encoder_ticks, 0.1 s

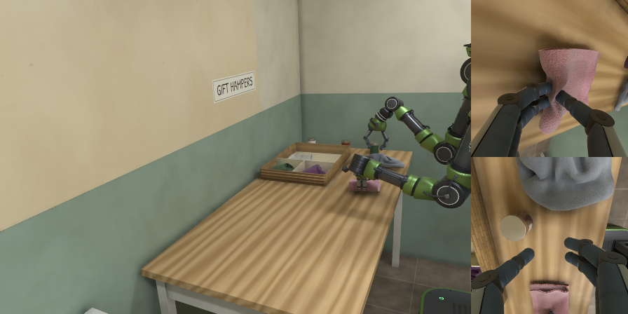R joints 27 9 121 21 -92 157, 504 -389 918, 5 1 -100, -100 -7 -5, 42, tips 0 -30 145, 12 29 147, -12 29 147. L joints -15 7 96 65 -76 109, 508 -65 823, 5 -50 -87, 8 -86 50, 4, tips 0 17 146, 12 -5 147, -12 -4 147. Torso joints 568. Base. Camera 215 1605 1500, 47 -83 -29, -88 -47 -8
2357,2152,3427,2285,1005,3833,42,0,-30,145,12,29,147,-12,29,147,1873,2128,3139,2791,1186,3293,4,0,17,146,12,-5,147,-12,-4,147,568,0,0,2048

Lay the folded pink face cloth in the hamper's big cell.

2357,2152,3427,2285,1005,3833,42,0,-30,145,12,28,146,-12,29,146,1859,2144,3172,2760,1167,3344,0,0,-3,138,12,8,140,-12,10,140,568,0,0,2048
